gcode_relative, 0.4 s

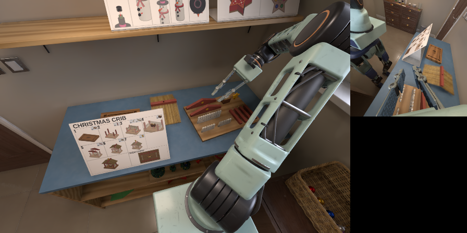R 410 -191 331, -14 74 -66, 80 47 36, 26. Base. Head -14 51. Camera -6 116 770, 61 -15 -78, -24 -97 0

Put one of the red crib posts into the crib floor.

G91 G1 X13.8 Y-95.2 Z-61.4 A-14.0 B-11.9 C14.0 S26.4
